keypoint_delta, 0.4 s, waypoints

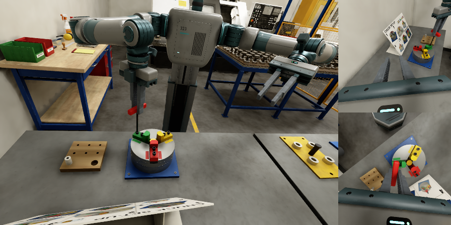R -79 340 509, 0 100 0, 81 0 -59, 17. L 344 215 458, -63 54 -55, -66 0 75, 32. Base. Camera 567, 7 56 83, 99 -12 0

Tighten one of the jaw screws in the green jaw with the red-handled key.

R500501499532500498469500502 L500500500 B500500500
